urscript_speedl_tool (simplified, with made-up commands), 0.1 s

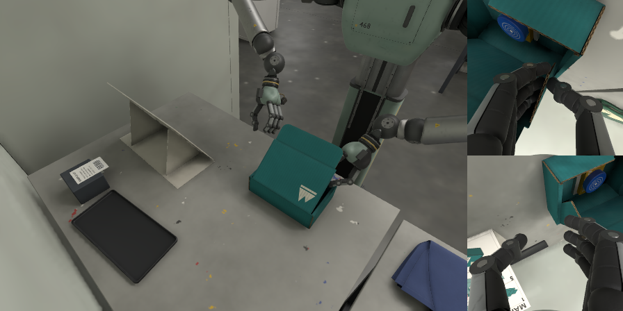R 91 624 762, -19 74 -64, 68 -38 -63, 51, tips 0 -34 145, 23 34 147, 0 34 147, -23 34 147. L 291 665 542, -69 61 -40, 70 42 -58, 0, tips 0 10 144, 23 -2 145, 0 -6 147, -23 -10 148. Base. Camera 1583, -2 71 71, 100 3 0

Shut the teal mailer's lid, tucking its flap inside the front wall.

right: speedl(in_tool([-0.073, 0.055, -0.101, -0.32, 0.89, -0.99]), a=5)
right: rq_move(124)
right: set_thumb([0.000, 0.000, 0.000])
right: set_index([0.000, 0.000, 0.000])
right: set_middle([0.000, 0.000, 0.000])
right: set_ring([0.000, 0.000, 0.000])
left: speedl(in_tool([0.002, -0.004, -0.002, 0.00, 0.00, 0.00]), a=5)
left: rq_move(255)
left: set_thumb([0.000, 0.000, 0.000])
left: set_index([0.000, 0.000, 0.000])
left: set_middle([0.000, 0.000, 0.000])
left: set_ring([0.000, 0.000, 0.000])
set_base([0.000, 0.000, 0.00])
